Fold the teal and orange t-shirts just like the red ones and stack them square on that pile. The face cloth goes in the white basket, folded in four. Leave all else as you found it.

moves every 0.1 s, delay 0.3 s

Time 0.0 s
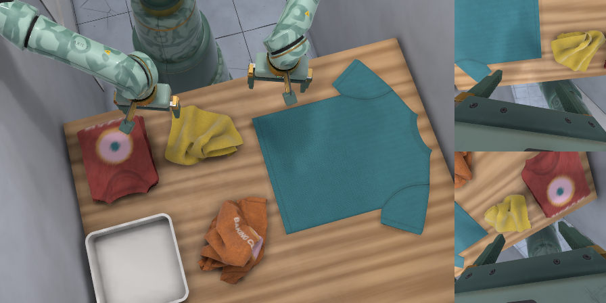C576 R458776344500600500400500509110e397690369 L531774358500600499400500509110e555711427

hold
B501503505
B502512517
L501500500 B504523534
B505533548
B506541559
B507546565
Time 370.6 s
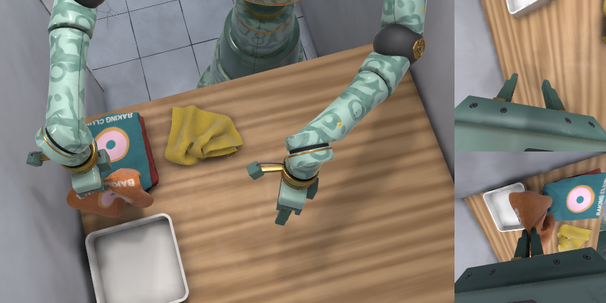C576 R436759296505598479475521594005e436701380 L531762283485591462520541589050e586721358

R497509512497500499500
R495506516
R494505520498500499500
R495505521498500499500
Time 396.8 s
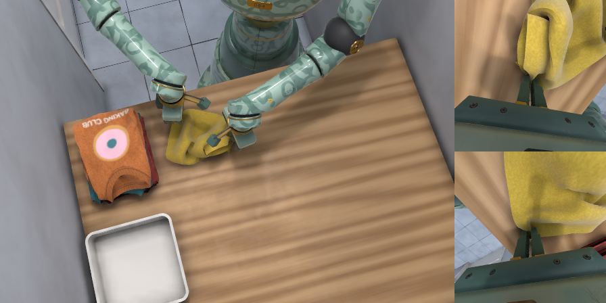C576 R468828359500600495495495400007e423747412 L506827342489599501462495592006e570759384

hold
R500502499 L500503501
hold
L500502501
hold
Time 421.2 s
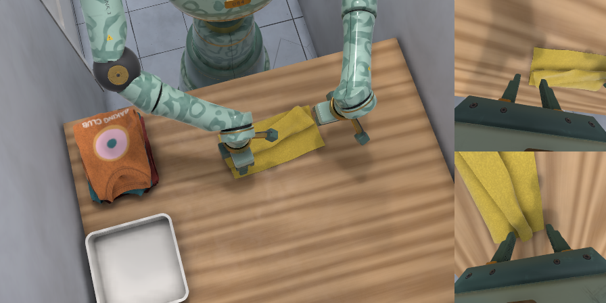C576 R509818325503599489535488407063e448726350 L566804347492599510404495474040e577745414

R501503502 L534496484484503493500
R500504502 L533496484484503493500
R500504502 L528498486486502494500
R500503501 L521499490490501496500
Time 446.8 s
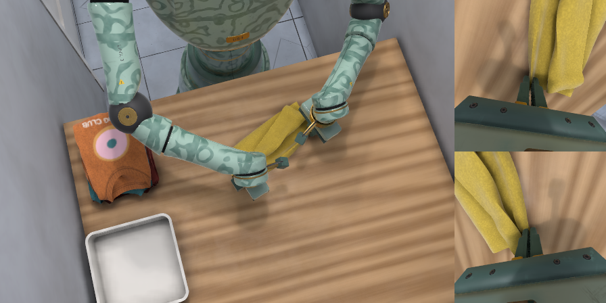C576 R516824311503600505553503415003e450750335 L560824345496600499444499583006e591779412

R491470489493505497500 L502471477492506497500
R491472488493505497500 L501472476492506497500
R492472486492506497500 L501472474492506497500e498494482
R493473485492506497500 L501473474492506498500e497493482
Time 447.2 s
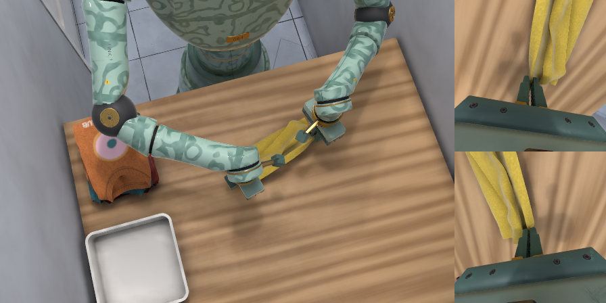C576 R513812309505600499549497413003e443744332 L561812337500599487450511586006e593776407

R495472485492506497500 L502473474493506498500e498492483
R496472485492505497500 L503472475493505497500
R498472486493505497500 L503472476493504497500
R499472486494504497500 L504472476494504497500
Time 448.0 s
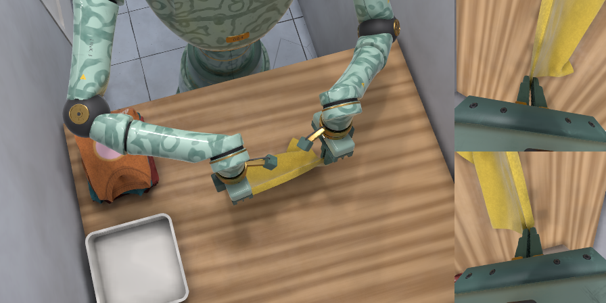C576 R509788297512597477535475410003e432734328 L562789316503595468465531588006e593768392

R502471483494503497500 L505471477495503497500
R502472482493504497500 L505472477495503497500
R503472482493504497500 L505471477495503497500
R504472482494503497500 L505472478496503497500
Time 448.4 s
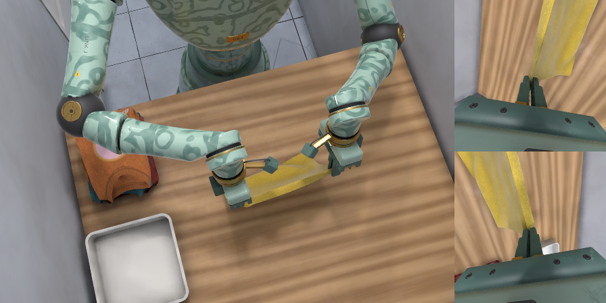C576 R509776290515594468529465411003e431728327 L564777307505592462469538587006e592762384

R503476485495503498500 L504476482496503498500
R502482489496502498500 L503483487497502499500e496492492
R501491494497501499500 L502491494498501499500
hold
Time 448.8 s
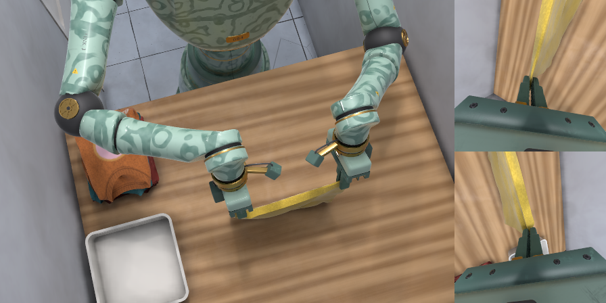C576 R510765282517590460523457413003e432724326 L565765297507590456475544586006e591754377

hold
hold
hold
hold
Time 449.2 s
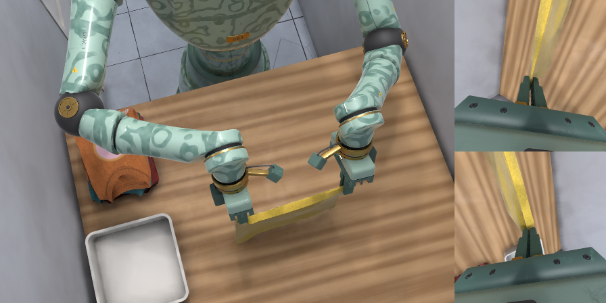C576 R511762280517588456521454414003e433722326 L566762294507588454477546585006e590752374

L501499501
hold
R500499501
hold
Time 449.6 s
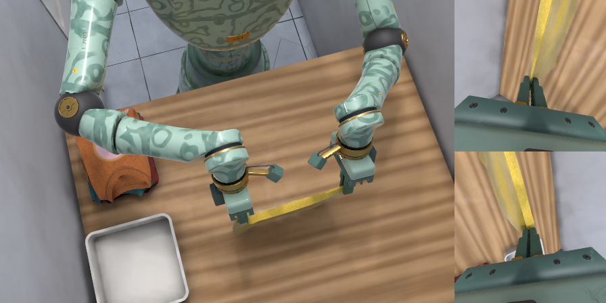C576 R511762280517588456521454414003e433722326 L566762295507588454477546585006e590752375

hold
hold
hold
hold
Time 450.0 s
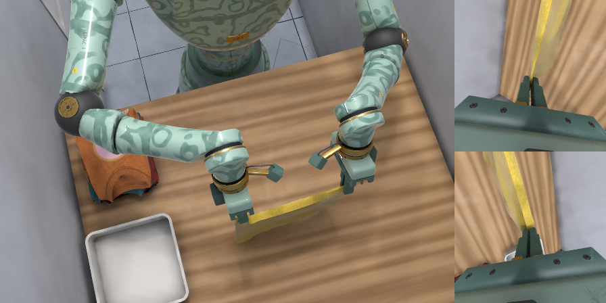C576 R511762280517588456521454414003e433722326 L566762295507588454477546585006e590752375

hold
hold
hold
hold
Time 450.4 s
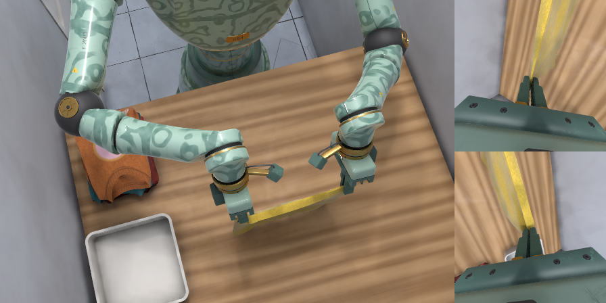C576 R511762280517588456521454414003e433722326 L566762295507588454477546585006e590752375

hold
hold
hold
hold
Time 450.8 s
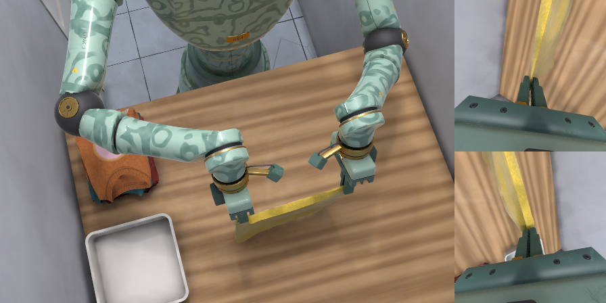C576 R511762280517588456521454414003e433722326 L566762295507588454477546585006e590752375

hold
hold
hold
hold
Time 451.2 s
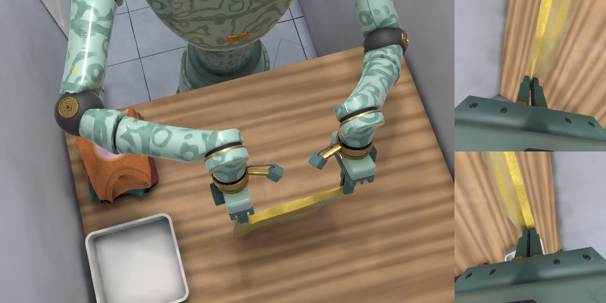C576 R511762280517588456521454414003e433722326 L566762295507588454477546585006e590752375

hold
hold
hold
hold
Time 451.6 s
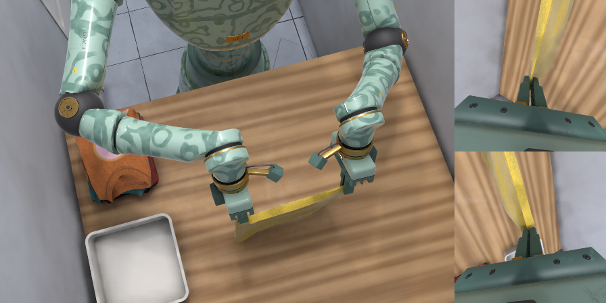C576 R511762280517588456521454414003e433722326 L566762295507588454477546585006e590752375

hold
hold
hold
hold
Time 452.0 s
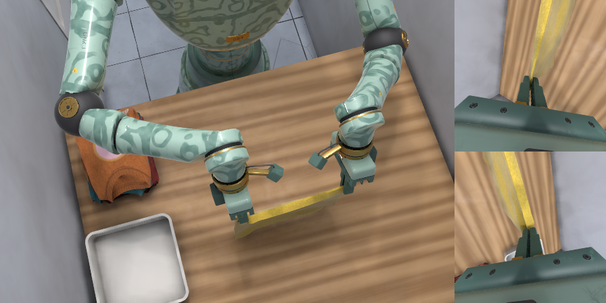C576 R511762280517588456521454414003e433722326 L566762295507588454477546585006e590752375

hold
hold
hold
hold
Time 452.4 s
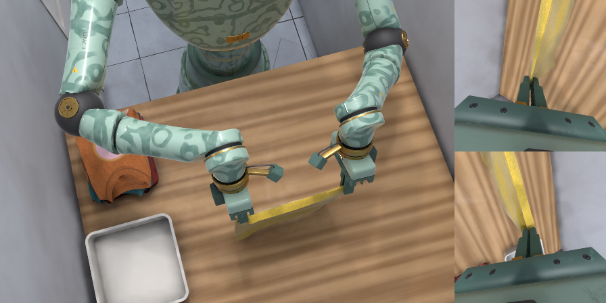C576 R511762280517588456521454414003e433722326 L566762295507588454477546585006e590752375

hold
hold
hold
hold
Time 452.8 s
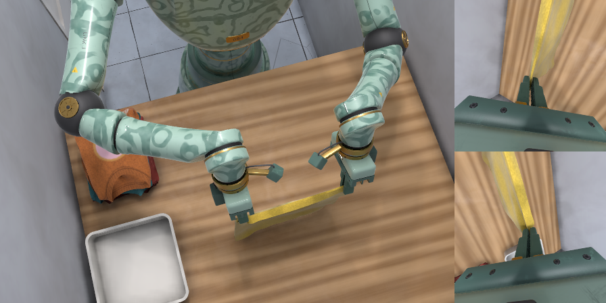C576 R511762280517588456521454414003e433722326 L566762295507588454477546585006e590752375

R500506502 L499505502
R499512504 L498511504
R498515508501501500500 L497515509501500500500
R496515514 L496515514
R494514521 L495513520
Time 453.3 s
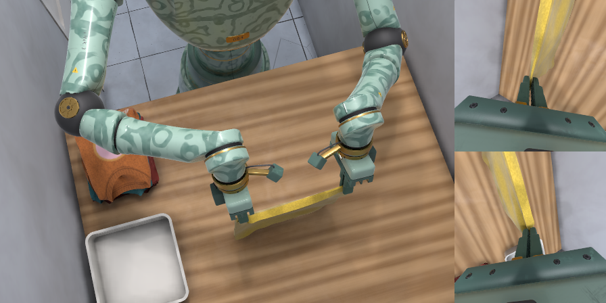C576 R511763280517588457521454414003e433722326 L566763295507588454477546585006e590752375

R493512525 L493511525
R493511526 L492511526
R493512525500500501500 L493512525
R493513523 L493513523
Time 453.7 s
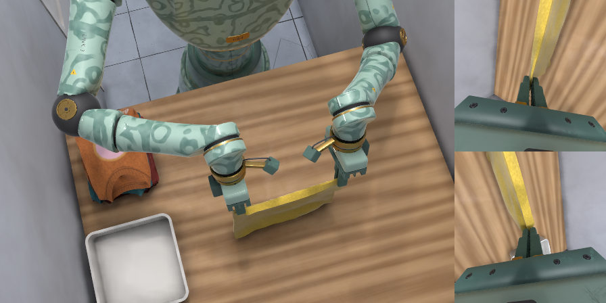C576 R509770287517589457520454413003e430725327 L564769301507589454476546586006e591757379

R494514523 L494514523
R493514523 L494514523
R493514522 L494514523e500514518
R494516522501500500500 L494515522501500501500
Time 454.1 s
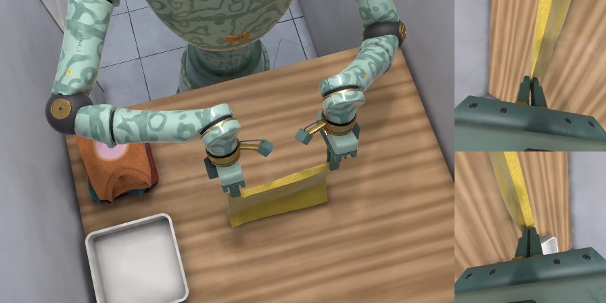C576 R506775297516589457521454414003e426728328 L561775311507589454477546586006e594763386

R494516521 L493516522
R494517521501500500500 L494517521501500500500
R494517521501500501500 L494517521501500500500
R494518521 L494518520502500500500
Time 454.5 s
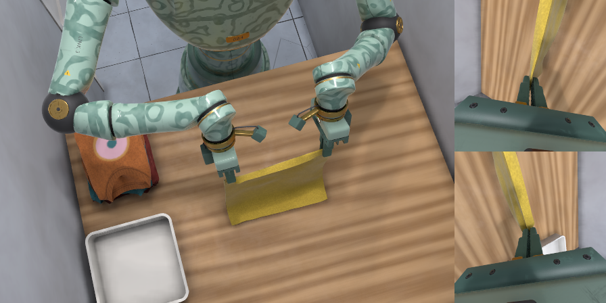C576 R504781306516589458521455413003e423731330 L559781321506589455476545586006e595768394

R495518519501500501500 L495518519
R495520519502500500500 L495520519502500500500
R495519517503500500500 L495520518503500501500
R495517514 L496517515
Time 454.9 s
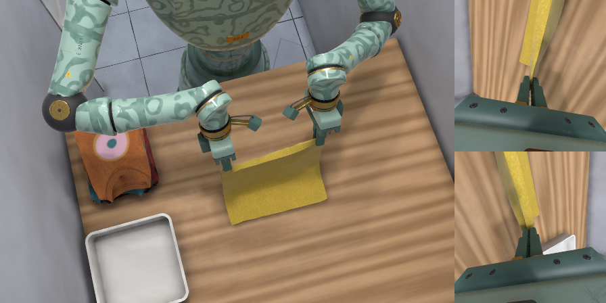C576 R502787313516590458521456413003e421735332 L557787328506590456476544587006e595772401

R497513510501500501500 L497512510
R499506505 L499506505501500500500
R500502502 L500502502
hold
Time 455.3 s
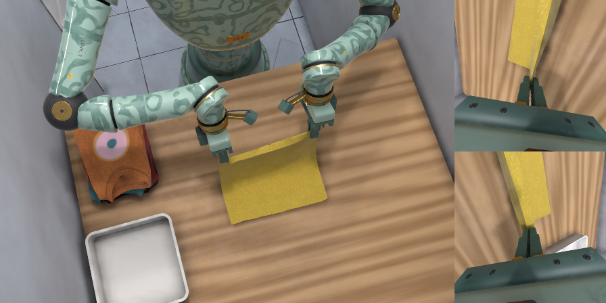C576 R500796321515591461522459412003e420740334 L555796336506591459476541588006e596775407

hold
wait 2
R500501497501500500500 L501501496
R501504493502500500500 L502504492501500501500
R502506488503500500500 L502506486503501501500
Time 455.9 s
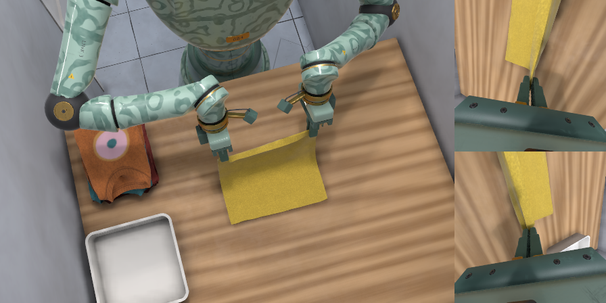C576 R500797322515591462522459411003e420741335 L555797336506591460476541588006e596775409

R503508484504500501500 L503508483504501501500
R503509482504500501500 L504509481504500501500
R504509482504500501500 L505509481504500501500
R505508482504500501500 L505509481504500501500
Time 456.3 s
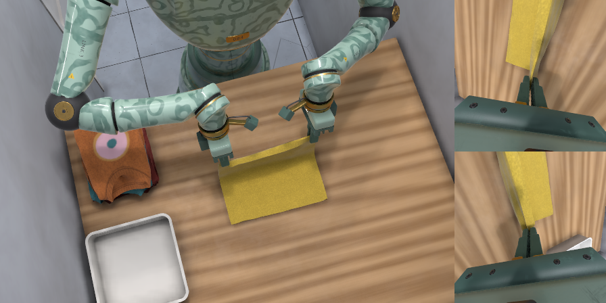C576 R501799318515592465522462410003e420741334 L556799332505592462476538589006e596774406

R505508481504500501500 L505508481504500501500
R505508481504500501500 L505508481504500502500
R505509481504500500500 L506509482504500502500
R505510482504500501500 L505510483503500501500
